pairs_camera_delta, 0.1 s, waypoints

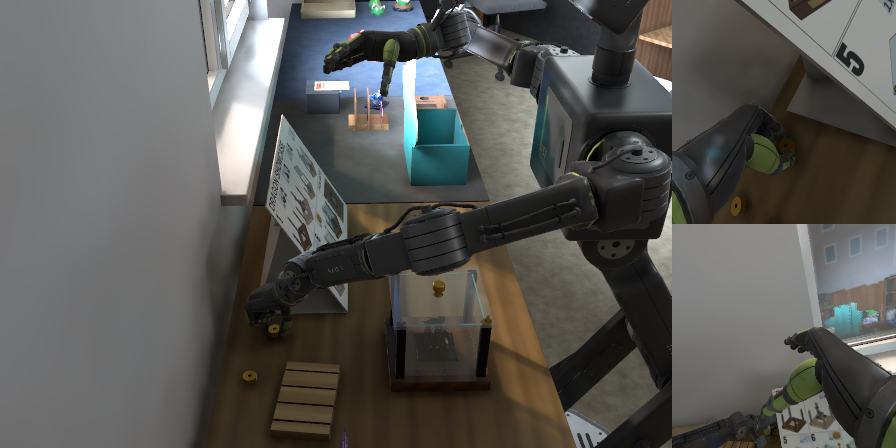R 38 -273 1297, -49 80 -34, -87 -48 13, 96, tips 15 -12 123, 21 106 124, 4 106 125, -13 107 122, -28 104 102. L -122 209 1409, 3 84 55, 80 31 -51, 10, tips 15 -29 124, 16 -65 125, 7 -44 71, -10 -40 63, -21 -39 57. Camera 1754, -2 -84 -54

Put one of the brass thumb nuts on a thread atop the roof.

R: position x=+0 y=+0 z=+0 rotation rx=+0.0 ry=-0.1 rz=+0.0 | L: position x=+0 y=-17 z=-11 rotation rx=-0.3 ry=+0.5 rz=+0.2 grip=-10 thumb thumb_x=+1 thumb_y=-11 thumb_z=-3 index index_x=+1 index_y=+11 index_z=-3 middle middle_x=+0 middle_y=+0 middle_z=-4 ring ring_x=+0 ring_y=+0 ring_z=-3 little little_x=+0 little_y=+0 little_z=-3
